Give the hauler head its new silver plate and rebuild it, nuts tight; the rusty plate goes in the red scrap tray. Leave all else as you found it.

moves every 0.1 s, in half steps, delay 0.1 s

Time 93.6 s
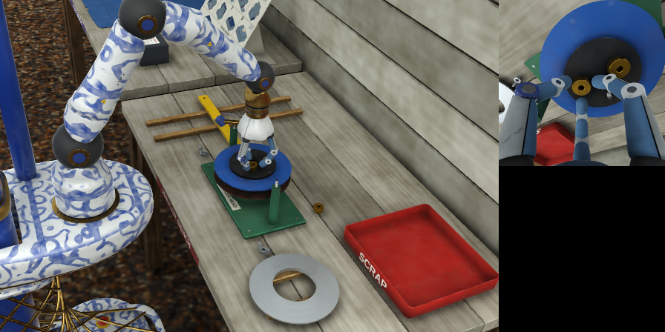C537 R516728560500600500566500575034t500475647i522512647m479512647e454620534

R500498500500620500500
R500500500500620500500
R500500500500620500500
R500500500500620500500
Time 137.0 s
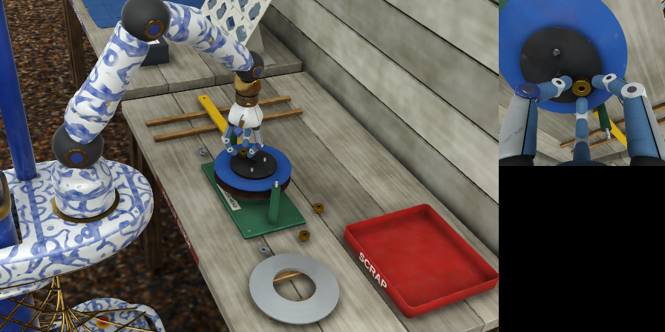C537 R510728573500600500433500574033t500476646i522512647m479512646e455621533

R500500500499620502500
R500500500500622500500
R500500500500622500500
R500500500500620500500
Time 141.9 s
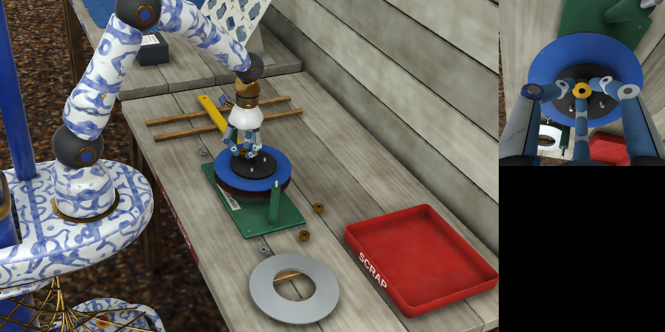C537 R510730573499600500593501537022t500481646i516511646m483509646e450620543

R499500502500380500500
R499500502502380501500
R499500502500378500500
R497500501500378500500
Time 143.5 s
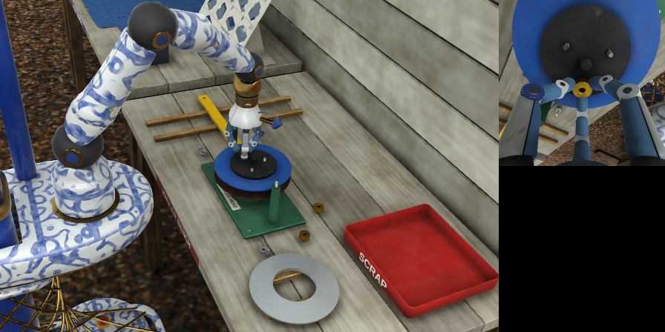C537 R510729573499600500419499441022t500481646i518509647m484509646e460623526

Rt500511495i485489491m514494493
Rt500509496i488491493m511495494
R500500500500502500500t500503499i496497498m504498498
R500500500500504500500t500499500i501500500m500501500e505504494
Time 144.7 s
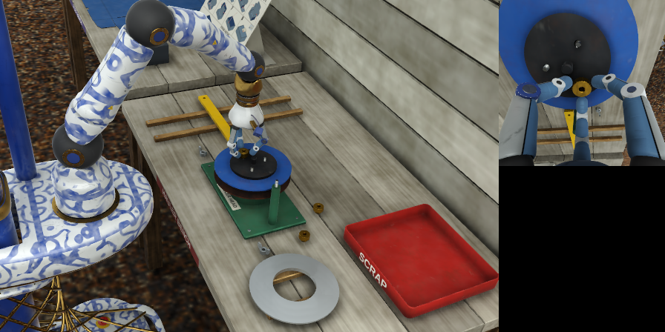C537 R510728573499600500404499528032t500476646i522512647m480512647e458622529

R500500500500620500500
R500500500500620500500t500499500m499500500
R500498500500620500500
R500498500499622502500
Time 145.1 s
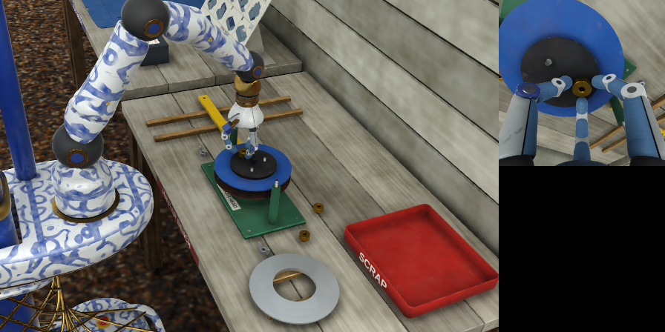C537 R510728573500600500461500592033t500475646i522512647m479512647e455621533

R500500500499620502500
R500500500500620500500
R500500500500620500500
R500500500500620500500
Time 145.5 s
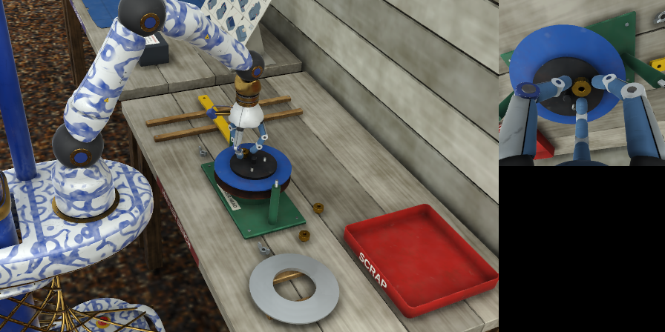C537 R510728573499600500546500589033t500475647i522512647m479512647e453620537

R500500500500620500500
R500500500500620500500
R500498500499620502500
R500498500499622502500
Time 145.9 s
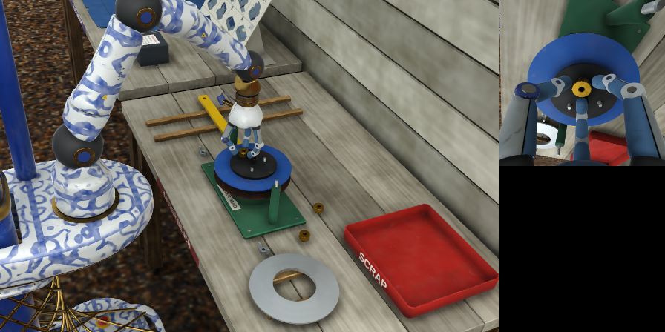C537 R510728573499600500598501521033t500475647i522512647m479512647e451620541

R500500500500620500500
R500500500498620499500
R500500500500620500500
R500500500500620500500
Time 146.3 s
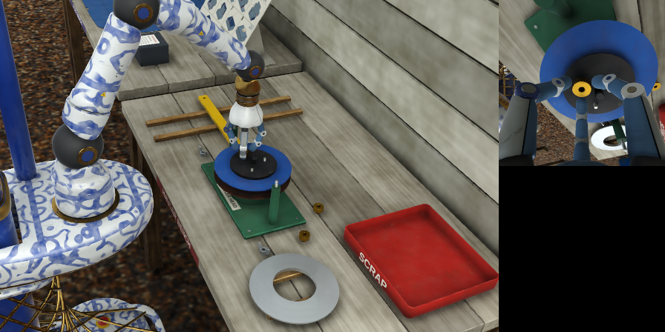C537 R510728573499600500578501438033t500475647i522512647m479512647e449620545

R498500499500620500500
R500500500498620499500
R500500500500620500500
R500498500500620500500
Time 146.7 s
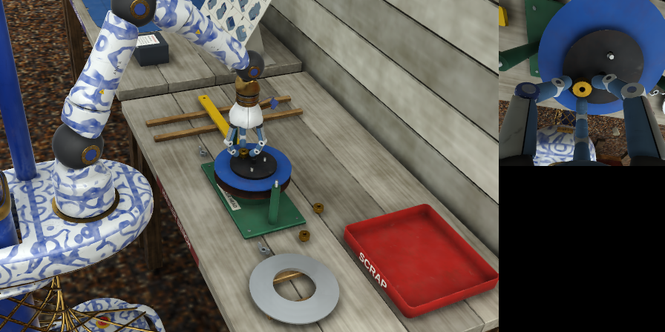C537 R510728573499600500501500400033t500475647i522512647m479512647e447621549

R500498500500622500500
R500500500498620499500
R500504500500620500500e486510535
R500508500500612500500e480518553
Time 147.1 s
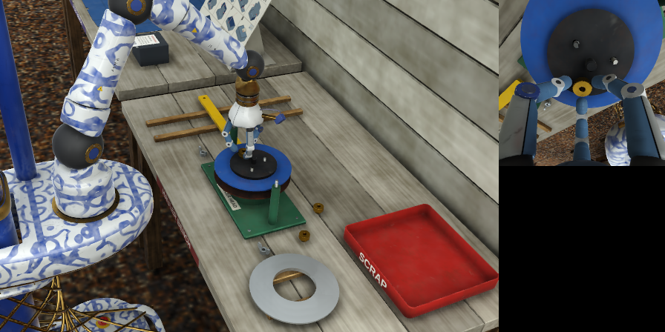C537 R510728573499600500424500436033t500475647i522512647m479512647e444622554

R500506500500570500500e484516543
R500500500500526500500
hold
hold
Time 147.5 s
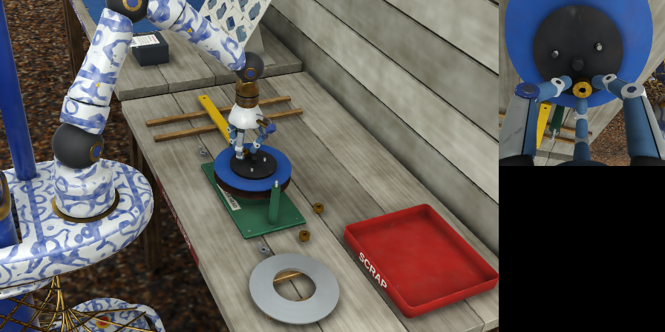C537 R510729573499600501404500473033t500475647i522512647m479512647e442624561

Rt500503500i497499500m503499500
R500500500498498499500t500505500i495498500m504498500
R500500500498496499500t500505500i495497500m504498500e498504508
R500500500500496500500t500505500i495497500m504497500e498504508
R500500500500496500500t500501500i499499499m502499500e501502503
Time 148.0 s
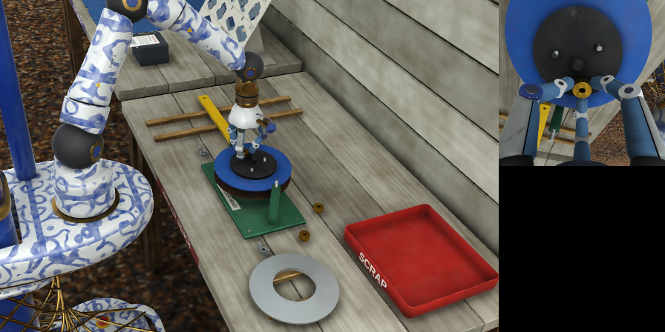C537 R510729573500600500404500472026t500479647i518511647m482511647e441624562

R500500500500488500500t500504498i493496496m506496497
R500500500500450500500t500509495i487492492m512493493
R500500500500406500500t500509496i487492494
R500498500500384500500t500509496i488492494m512495494
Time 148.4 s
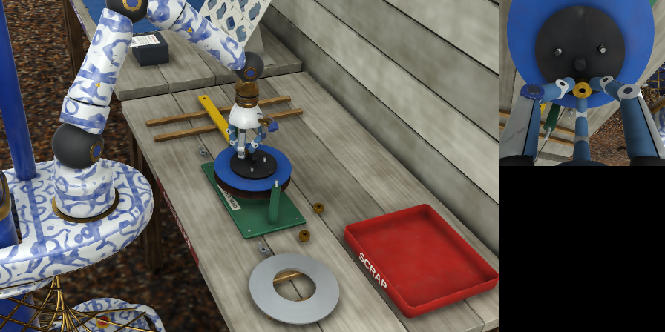C537 R510729573500600500410499457023t500481646i517511646m483509646e442624561

R500498500500380500500t500510496i486491493m514494493
R500498500500380500500t500511495i485490492m516493492
R500498500502380501500t500512495i484489492
R500498500502380501500m517493492
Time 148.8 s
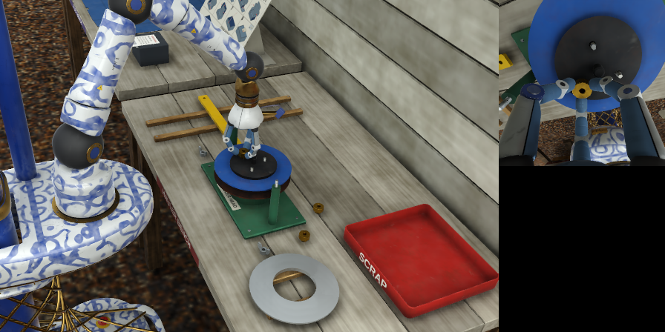C537 R510729573500600500474500403022t500481646i516511646m483509646e444622555

R500498500500380500500i485489491
R500498500500380500500
R500498500500380500500
R500498500500380500500
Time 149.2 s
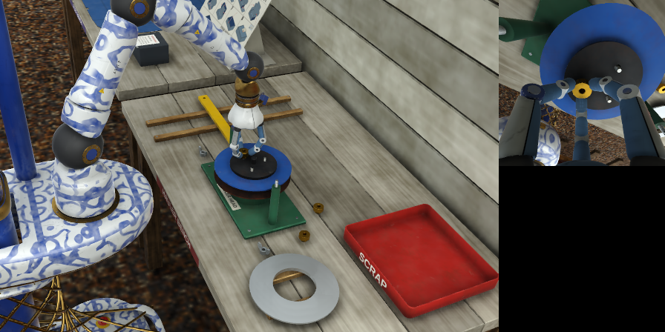C537 R510729573499600500558500419022t500481646i516510646m483509646e447621550

R500498500500378500500
R500498500500380500500
R500498500500380500500
R500498500500378500500
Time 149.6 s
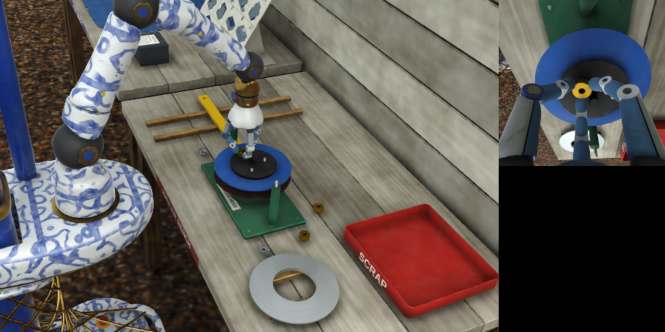C537 R510729573500600500600500493022t500481646i516510646m483509646e449620545

R500498500500380500500
R500498500499380502500
R500498500499380502500
R500498500500378500500
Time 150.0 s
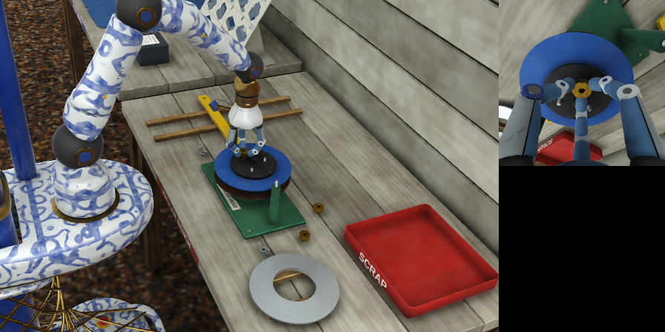C537 R510729573500600500569501572022t500481646i516510646m483509646e451620542

R500498500502380501500
R500498500502380501500
R500498500500380500500i485489491m517494491
R499498502500378500500
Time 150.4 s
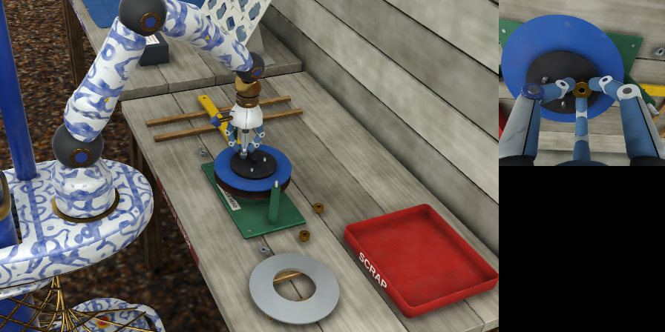C537 R510729573499600500488500599022t500481646i517510646m483509646e453620537

R499498502500378500500
R500498500500380500500
R498498499500380500500
R498498499502380501500
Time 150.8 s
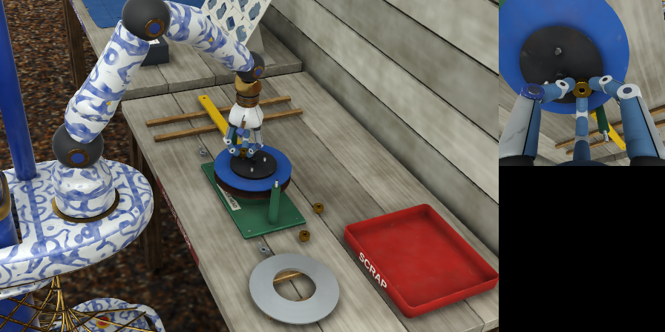C537 R510729573499600499410500544022t500481646i517509647m484510646e456621533

R500498500502380501500t500512494m514493493
R500496500502380501500
R498494499500388500500
R498494499501428498500
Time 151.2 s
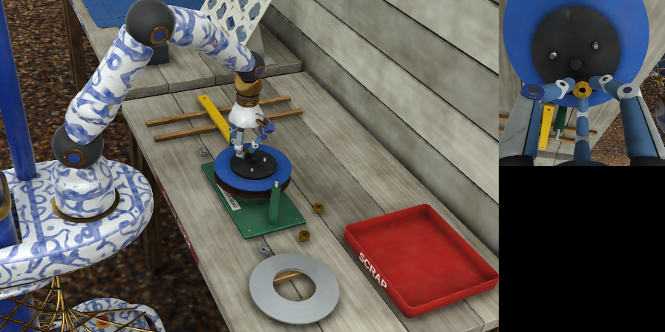C537 R510728573499600500405499469022t500481646i518509647m485510646e458622529

R500498500e506502487
R500500500500496500500t500510496i485492493m511494495
Rt500508496i487494494m509495496
R501492498500504500500
